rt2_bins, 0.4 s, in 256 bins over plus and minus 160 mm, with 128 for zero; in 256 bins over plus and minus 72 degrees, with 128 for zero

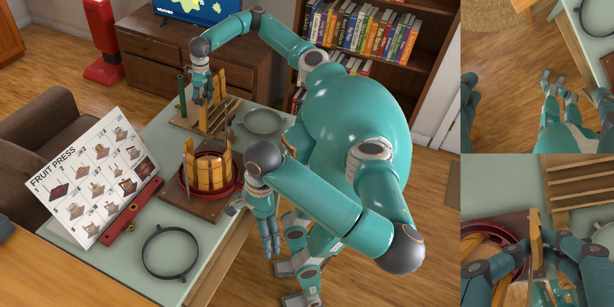R 425 -331 215, -1 -1 -100, -68 -73 1, 5, tips 0 -13 144, 12 9 146, -12 9 146. L 359 358 368, 1 -1 -100, 34 -94 1, 126, tips 0 75 145, 12 -74 147, -12 -74 147. Base. Camera 490 851 1129, -10 -69 -71, -99 14 0

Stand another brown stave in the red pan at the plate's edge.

0 141 188 136 126 128 184 255 128 128 128 128 128 128 128 128 128 128 128 128 128 128 128 0 128 128 128 128 128 128 128 128 128 128 128 128
